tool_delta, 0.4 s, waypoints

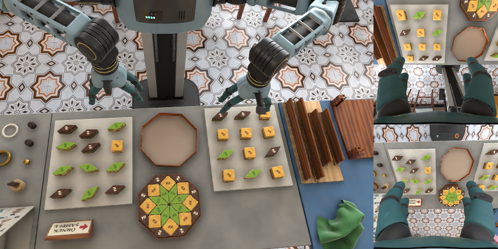R -158 675 388, 0 100 0, 100 0 7, 112, tips 19 -66 131, 19 66 131, -19 66 131, -19 -66 131. L 211 712 390, 0 100 0, -100 0 -7, 112, tips 19 66 131, 19 -66 131, -19 -66 131, -19 66 131. Base. Camera 1808, 5 91 41, 100 -6 0

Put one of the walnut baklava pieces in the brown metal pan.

R500496505500502484480t500512500i500488500m500488500r500512500 L498500505500502500480t500488500i500512500m500512500r500488500 B500500500
